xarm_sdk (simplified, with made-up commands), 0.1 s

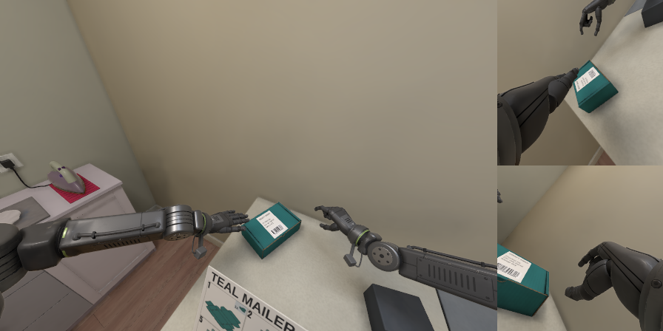R 507 -303 967, 65 28 -71, 68 21 71, 29, tips 13 10 105, 13 68 105, 5 36 63, -9 34 56, -18 33 50. L 472 27 953, 8 -12 -99, -54 83 -14, 25, tips 47 -87 62, 22 -121 82, 4 -129 86, -14 -119 85, -33 -104 72. Base. Camera 142 -10 1452, 83 -8 -55, -10 -100 0
right.set_servo_cartesian([506.7, -303.0, 966.9, 135.0, -3.2, 110.4])
right.set_gripper_position(306)
right.move_thumb(12.9, 10.3, 104.7)
right.move_index(13.0, 67.6, 105.4)
right.move_middle(5.4, 36.3, 62.7)
right.move_ring(-8.6, 33.8, 55.6)
right.move_little(-17.9, 33.1, 49.7)
left.set_servo_cartesian([472.3, 27.0, 952.6, -171.7, 0.1, -146.7])
left.set_gripper_position(263)
left.move_thumb(46.7, -87.3, 62.5)
left.move_index(22.5, -120.7, 81.5)
left.move_middle(4.0, -129.0, 86.0)
left.move_ring(-14.5, -119.1, 85.2)
left.move_little(-33.5, -103.5, 71.5)
base.move(0.0, 0.0, 0.0)

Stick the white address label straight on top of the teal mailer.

finish()
